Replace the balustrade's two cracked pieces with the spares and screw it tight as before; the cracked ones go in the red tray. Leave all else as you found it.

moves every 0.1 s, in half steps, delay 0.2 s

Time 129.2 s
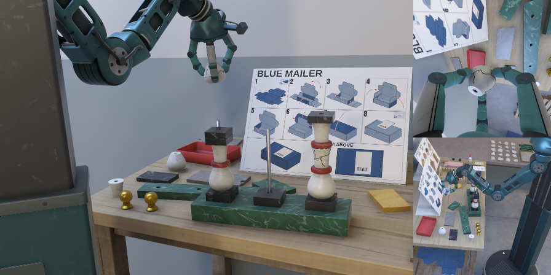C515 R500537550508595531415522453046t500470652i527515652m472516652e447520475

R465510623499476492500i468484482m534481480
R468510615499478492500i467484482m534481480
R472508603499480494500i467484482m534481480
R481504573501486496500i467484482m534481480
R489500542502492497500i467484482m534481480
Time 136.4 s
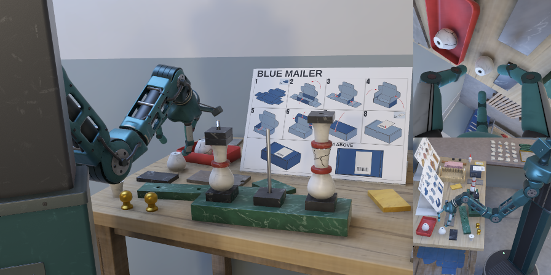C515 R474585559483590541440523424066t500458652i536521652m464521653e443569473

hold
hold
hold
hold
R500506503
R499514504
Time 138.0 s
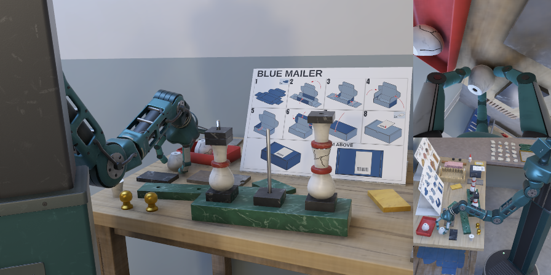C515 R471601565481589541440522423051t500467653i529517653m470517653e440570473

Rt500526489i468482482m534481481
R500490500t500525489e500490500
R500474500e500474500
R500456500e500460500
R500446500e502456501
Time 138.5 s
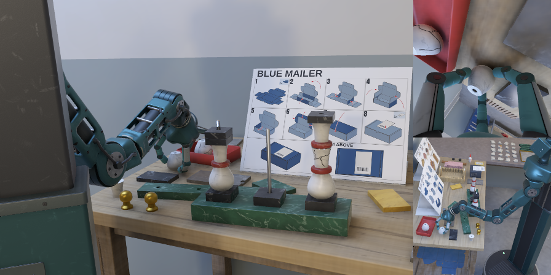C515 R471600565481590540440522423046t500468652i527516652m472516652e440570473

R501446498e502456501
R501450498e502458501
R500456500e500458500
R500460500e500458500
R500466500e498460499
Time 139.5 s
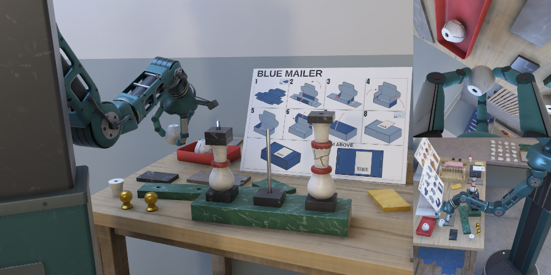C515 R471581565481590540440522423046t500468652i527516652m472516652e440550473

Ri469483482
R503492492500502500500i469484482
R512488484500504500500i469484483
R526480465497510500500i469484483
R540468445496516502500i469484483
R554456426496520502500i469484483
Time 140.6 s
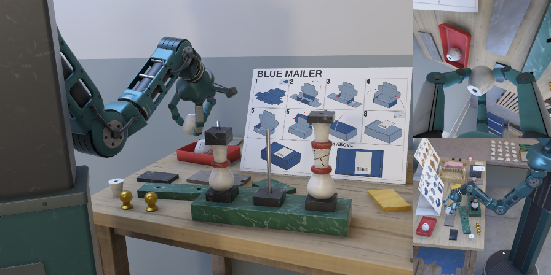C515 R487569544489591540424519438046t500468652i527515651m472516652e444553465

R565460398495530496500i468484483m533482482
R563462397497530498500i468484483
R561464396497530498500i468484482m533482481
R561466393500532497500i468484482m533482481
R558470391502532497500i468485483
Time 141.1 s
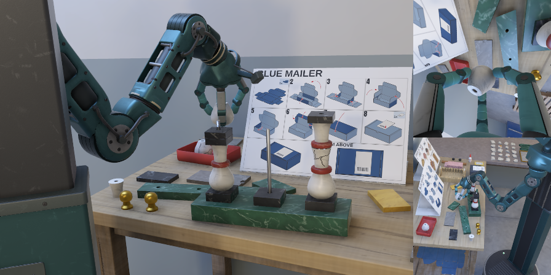C515 R506557517502592539410518460046t500468652i527515651m472516652e450553458

R550474388502532497500i468485483m533482482
R542478392504530498500i468485483m533482482
R533482400507528498500i468485483m533482482
R523488425504522498500i468485482m533482481
R514492453501514498500i468485482m533482481
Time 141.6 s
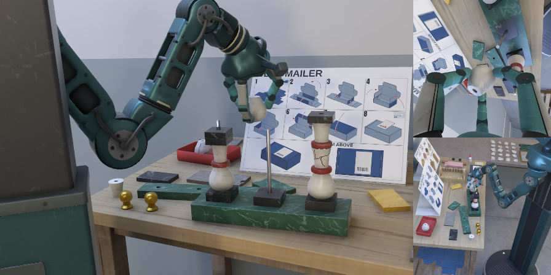C515 R520550488515591539403521489046t500468652i527515651m472516652e456553448

R508494476501506498500i468485483m533482482
Ri468485483m533482482
Ri468485483m533482482
Ri468485482m533482481
Ri468485482m533482481
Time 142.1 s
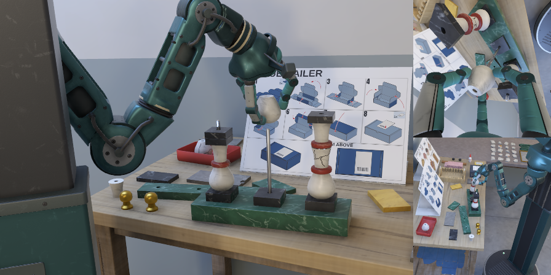C515 R524548476521589540403523501046t500468652i527515651m472516652e456553443

R500504500i468485482m533482481
R500512500i468485483m533482482
R498518499503500500500i468485483m533482482
R498524499i468485482m533482481
R500536497i468485483m533482481
R500548500i468486483m533482481
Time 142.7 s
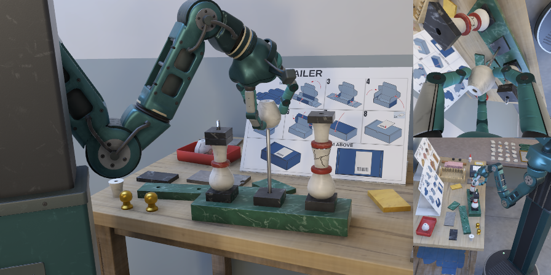C515 R525550476521589540403523501046t500468652i527515651m472516652e454554443

R500560500i468486482m533482481
R498570499i468486482m533482481
R498572499i468486483m533482481
R498572499i468486483m533482481
R498570499i468486483m533482481
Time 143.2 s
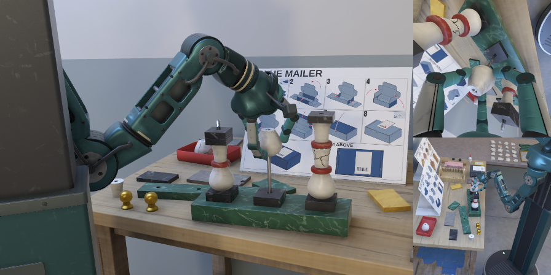C515 R525567476521589541403523501046t500468652i527515651m472516652e445558440

R500566500i468486483m533482481
R500552500500502500500i468486483m533482481
R498536499t500523490i469486484m532483482
R498518499t500511496i484493494m516491494
R500506500t500499500i500500501m500500501
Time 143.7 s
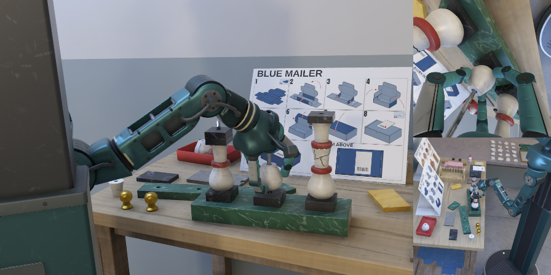C515 R525584476521589540403523501046t500468652i527515651m472516652e436561438

R500500500i501500500m499500500
Rt500499500i501501500m499501500
Rt500499499i501501499m499501499
Rt500498500i501501500
Ri501501500m499501500
hold
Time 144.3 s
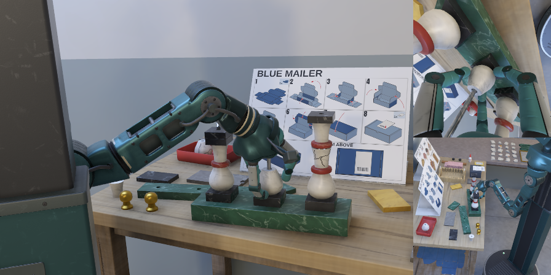C515 R525586476521589540403523501052t500465652i529517652m470517652e435561438

Ri502501500m499501500
hold
Rt500499500m499501500
Ri501501500
Rt500498501i502501501
R498492496t500495501i505503501m496503501
R494480491
R490460483m496502500
R487440473
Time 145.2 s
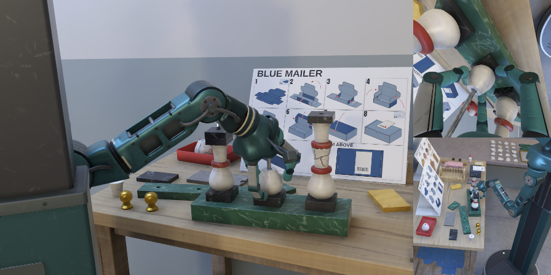C515 R524585476521589540403523501059t500462653i533519653m467519652e435561438

R484428468
R482424467
R486422468499502502500
R494420471495506504500
R514416481488514506500t500499500
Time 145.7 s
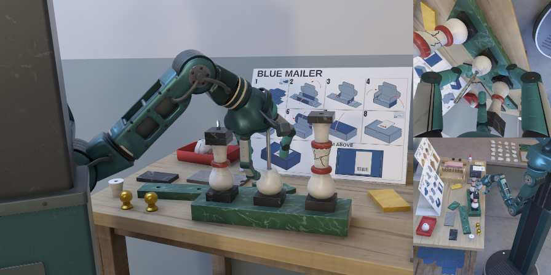C515 R521569469522589540403523501067t500459653i536521653m464521652e438561437

R539410491480526510500
R568420502475534517500
R595440513472536524500
R602464520472532529500
R593486521473526530500
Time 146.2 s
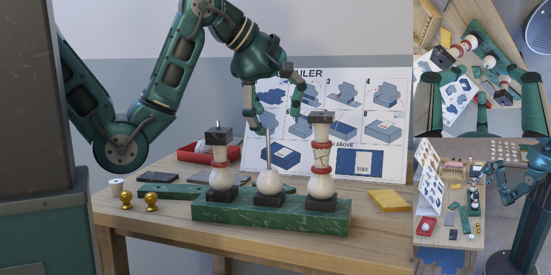C515 R528547464521595525403517517067t500458653i536521653m464521652e462550444

R571500518478518523500
R546502511485510514500
R524502505492504504500
R509500502497502500500
hold
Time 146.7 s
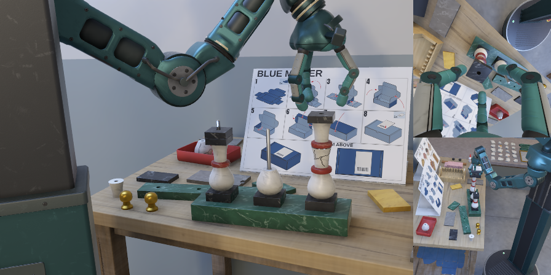C515 R549543467500600501407500536067t500458653i536521653m464521652e483527456

hold
hold
hold
R498508499
R497518500
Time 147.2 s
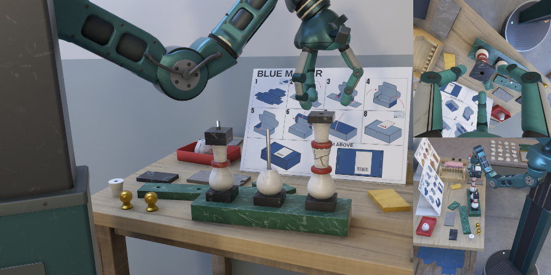C515 R550543468500600500407500536067t500458653i536521653m464521652e484526457

R499540502
R500564503t500503500i497498500m502499500
R499576502t500506500i495497500m504498500
R499570502t500508500i493496500m506496500
R500552500t500512500i490494500m510494500
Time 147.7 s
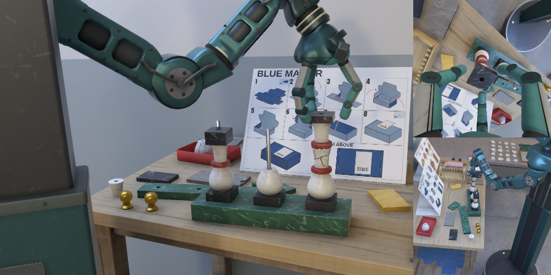C515 R549552468500600500407500536067t500458653i536521653m464521652e481530456

R498534499t500513500i489494500m510494500
R498518499t500506500i493496500m510494500
Ri495497500m504497500
Ri499499499m504498500
Rt500509497i492495496m506497497
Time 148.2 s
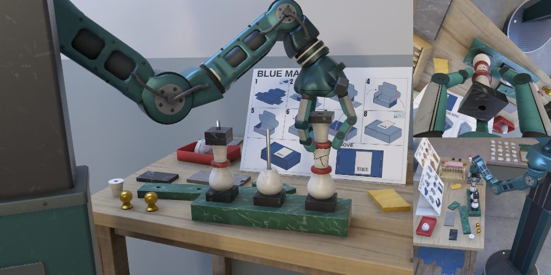C515 R549564468500600500407500536039t500472653i524514653m476514652e477535454

R500498500t500515495i485491493m513492494
R500488500t500519492i480488490m518489490
R500474500
R500456500t500517493
R498444499
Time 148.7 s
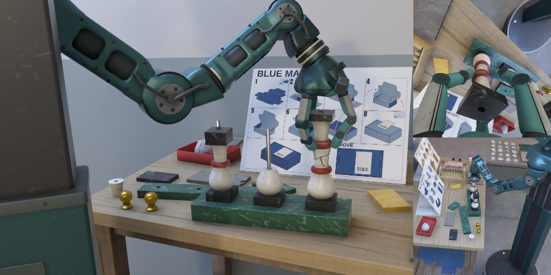C515 R549563468500600500407500536034t500474653i522512652m478513652e477535454

R498440499
R500442500
R500444500
R497450500
R486468505
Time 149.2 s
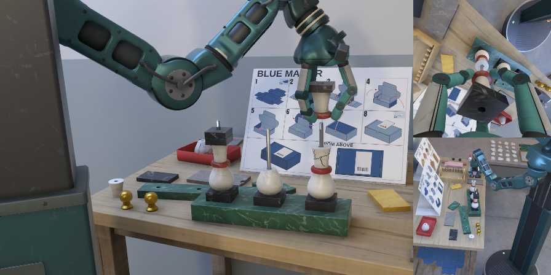C515 R549549468500600500407500536034t500474652i522512652m478513652e481529456

R471488513500498500500
R447508525
R425524534
R416536533
R420540528
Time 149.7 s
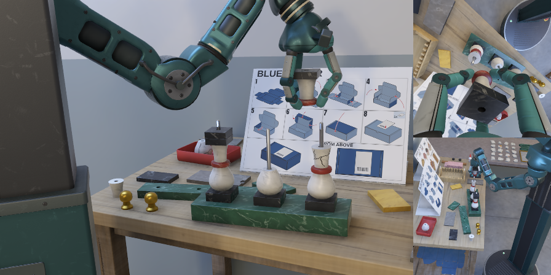C515 R541545472500600500407500536034t500474652i522512652m478513652e480530458

R440532518
R464520508
R485510504
hold
Ri482488491
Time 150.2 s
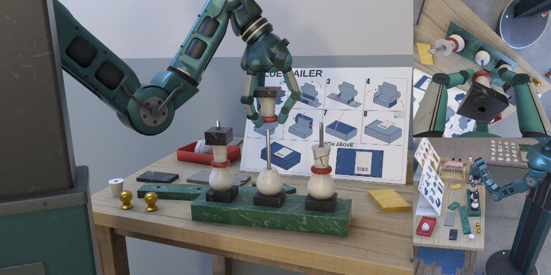C515 R525553477501600500407500536034t500474652i522512652m478513652e467541461

hold
Ri482488491
R498504499500500497500i482488491
R501512498i482488491
R501520498500500497500i482488491
R501526498i482488491m517489492
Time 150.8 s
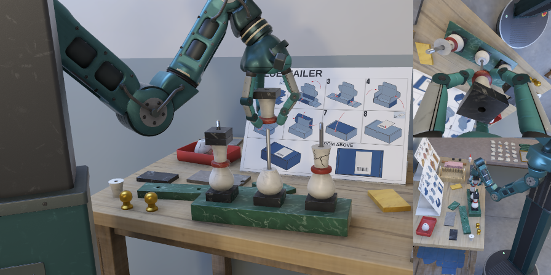C515 R525553477501600500407501536034t500474652i522512652m478513652e467542461

R500532500i482488491m517489492
R500536500i482488491m517489492
R500538500i482488491
R498538499i482488491m517489491
R498538499i482488491m517489491
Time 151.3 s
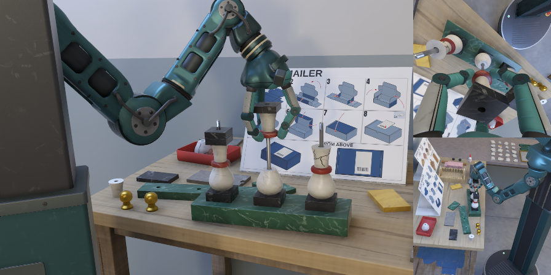C515 R525561477502600500407502536034t500474652i522512652m478513652e463546459

R500538500i482488491m517489491
R500538500i482488491m517489491
R500538500i482488491m517489492
R500530500i482488491m517489492
R498524499t500512495i487490494m513492494
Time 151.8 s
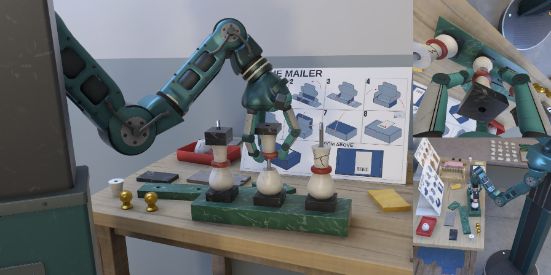C515 R525572477502600500407502535034t500474652i522512652m478513652e458549456

Rt500504498i495497498m505497498
R500502500t500499500i501500500m499500500
Rt500499500i501501500
Rt500499500i501501500m499501500
Rt500498500i502501500m498501500
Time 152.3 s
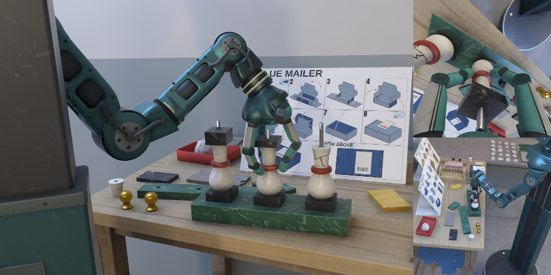C515 R525578477502600500407502535038t500472653i523513652m477514652e456551455

Rt500494500i505503500m495503500
Rt500491500i509505500m491505500
Ri507504500m493504500
hold
hold
hold
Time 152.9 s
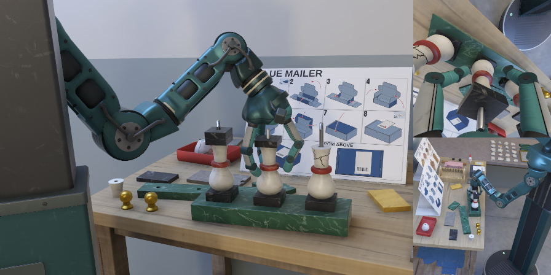C515 R525578477502600500407502536056t500463653i531518652m469518652e456551455

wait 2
R500488500t500495500i505503500m496503500
R500474500
R500452500i504502500
R500436500
R500424500
R500422500
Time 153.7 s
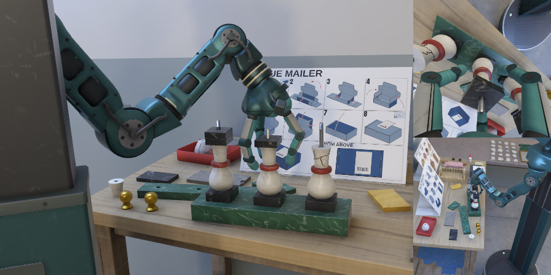C515 R525572477502600500407502536067t500458653i536521652m464521652e458549456

R500422500
R501424498
R514434495
R533450489498502499500t500503500i498499500m502499500
R559474481499502502500t500506500i496498500m504498500
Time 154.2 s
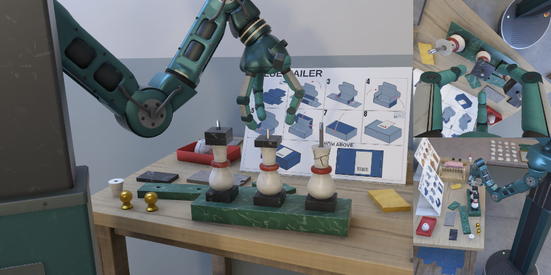C515 R525551477502600500407502536067t500458653i536521652m464521652e467541461

R580494472
R584508467500498503500t500505500i496497500m504498500
R574516467i496498500m504498500
R551516478t500505499i495497499m505497499
R529510487503500500500t500501500i498499500m501499500
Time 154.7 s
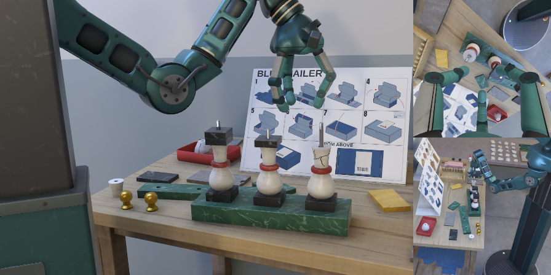C515 R542545471500600499407501536058t500464653i533519652m467519652e479531459

R514506495m501500500
hold
hold
hold
R500506500
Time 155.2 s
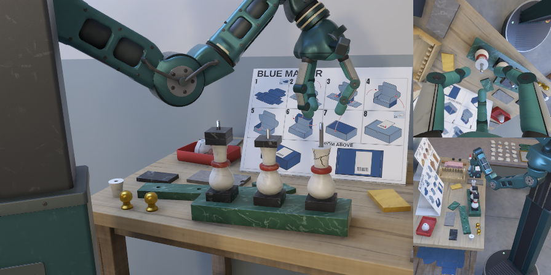C515 R549547468500600500406500535051t500466653i530517652m470517652e482528456

R500516500
R500542500500498500500
R500568500t500503500i498499500m501499501
R500582500t500503499i497498499m502499500
R500578500t500508498i491495498m508495498
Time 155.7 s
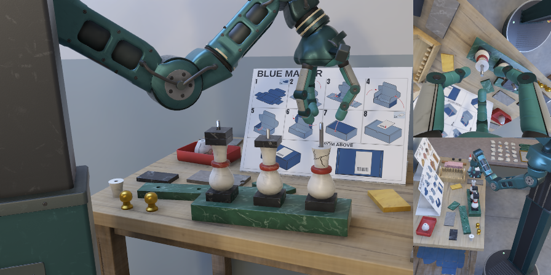C515 R550552468500600500406500535051t500466653i530517652m470517652e481530455

R498560499t500504500i497498500m503498500
R498538499t500508501i494496501m507496501
R500518500t500510501i492495501m508495501
Rt500507500m510495500
R500500500t500505498i493496497m507496497
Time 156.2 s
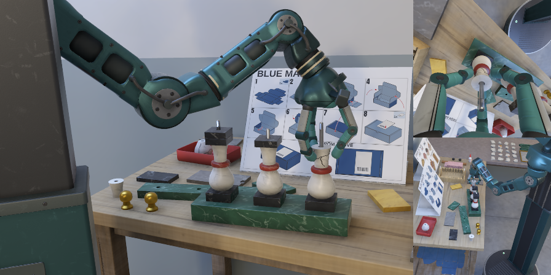C515 R549570468500600500406500535038t500473652i524514652m476514652e475537453

Rt500510495i488493493m512493493
R500498500t500515492i482490489m518490489
R500486500i483490490
R500470500i484491491
R500450500m516490491
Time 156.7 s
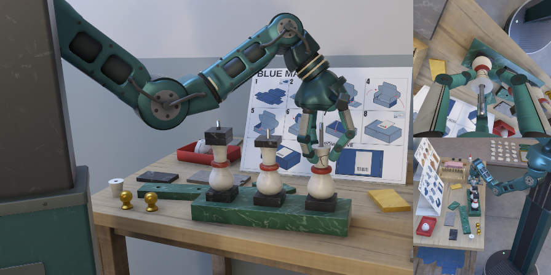C515 R550570468500600500406500535026t500479652i518511652m481511652e475537453

R500434500
R500426500
R500424500
R500424500
R496426502
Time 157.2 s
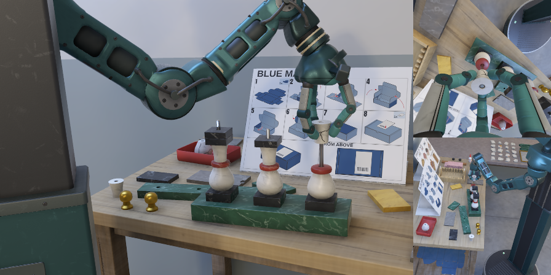C515 R550556468500600500406500535026t500479652i518511651m481511652e479532455

R492436514498490499500
R485450531500480497500
R473476560502472497500
R462502586502466497500
R453518602501464496500
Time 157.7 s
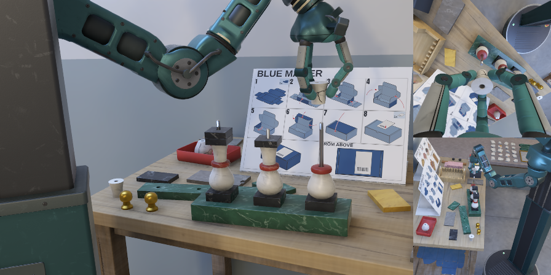C515 R548539471501600500404501528026t500479652i518511651m481511652e484525458

R450524609501466496500
R449528614502466497500
R449528614502466497500
R448528611502466497500
R450528612501466496500
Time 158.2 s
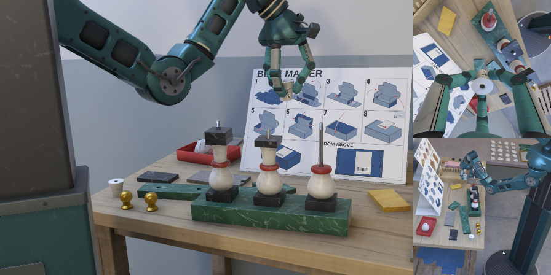C515 R536543498505600503400505496026t500479652i518511651m481511652e474530470

R449528614501466496500
R447530613501466496500
R448530611502466494500
R450532609502466494500t500513494i485490491m516489491
R450534609502466494500i485490492m516489491
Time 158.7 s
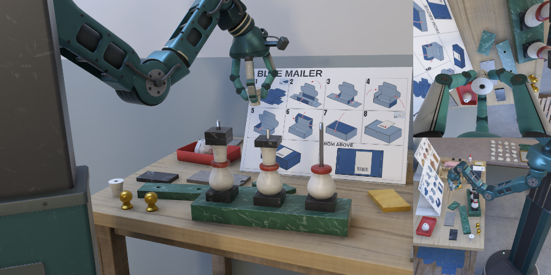C515 R522551529507600504407508464026t500479652i518511651m481511652e464532481

R450534609502464494500i485490492m516489491
R448534611502464494500i485490492m516489491
R448536608500466493500i485490492m516489491
R453532597500470493500i485490492m516489491
R461528583502474494500i485490492m516489491
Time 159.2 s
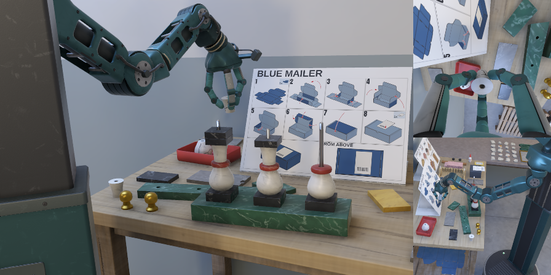C515 R508560560510599507425513436026t500479652i518511651m481511652e455527492

R473518560502480497500i485490492m516489491
R484510535502488497500i485490492m516489491
R495502516i485490492m516489491
Ri485490492m516489491
Ri485490492m516489491
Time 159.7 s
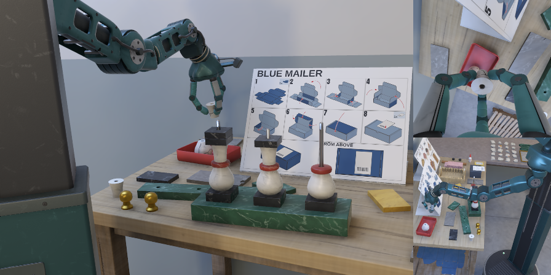C515 R499567579513599509441515421026t500479652i518511651m481511652e451518501

Ri485490492m516489491
Ri485490492m516489491
Ri485490492m516489491
R501500498500498500500i485490492m516489491
Ri485489492m516489491
R501498498500500500500i485489492m516488491
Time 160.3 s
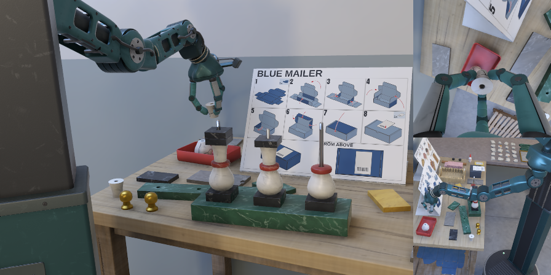C515 R499567580514599510441516421026t500479652i518511651m481511652e451517501

Ri485489492m516488491
Ri485489492m515488491
Ri485489492m515488491
R500504500i485489492m515488491
R500516500i485489492m515488491e500516500
R500532500i485489492m515488491e500534500
R500544500i485489492m515488491e500544500
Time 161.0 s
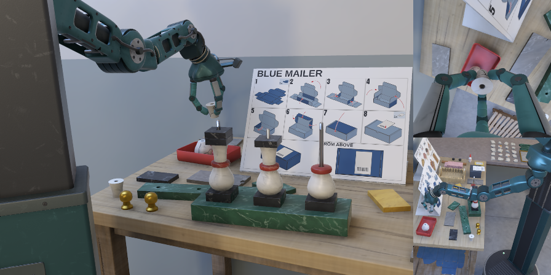C515 R499568580513599510441516420026t500479652i518511651m481511652e451518501

R499552502i485489492m515488491e500542500
R500548500i485489491m515488491e500540500
R500538500i485489491m515488491e500540500
R500538500i485489492m515488491e500542500
R498538499i485489492m515488491e500542500
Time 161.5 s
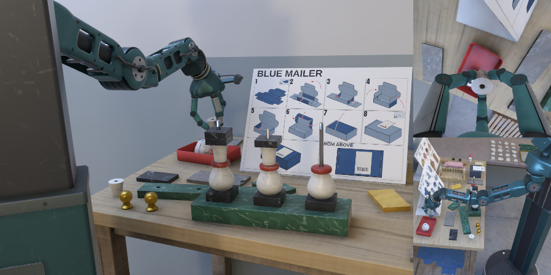C515 R499580580513599510442516420026t500479652i518511651m481511652e451528501

R500532500i485489492m515488491e500538500
R500516500i485489492m515488491e500528500
Ri485489492m515488491
Ri485489492m515488491
Ri485489492m515488491
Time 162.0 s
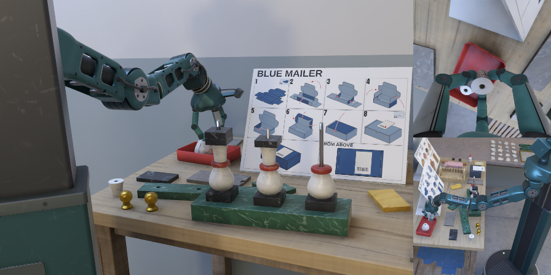C515 R499588580513599510441516420026t500479652i518511651m481511652e451538501

Ri485489492m515488491
Ri485489492m515488491
R500512500i485489492m515488491
R501526498i485489491m515488491
R501540498i485489491m515487491
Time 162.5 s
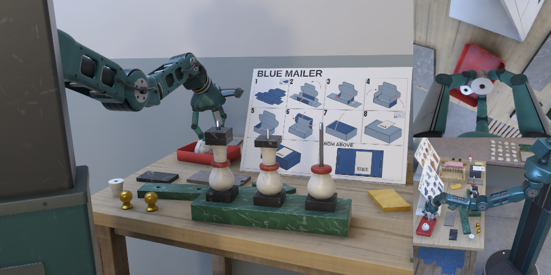C515 R499588580514599510441516420026t500479652i518511651m481511652e451538501

R498550499i485489492m515487491
R498544499i486489492m515487491
R500532500t500512495i487490493m514489492
R500516500t500505498i494495497m506495497
R500504500t500499500i500500501m500500501
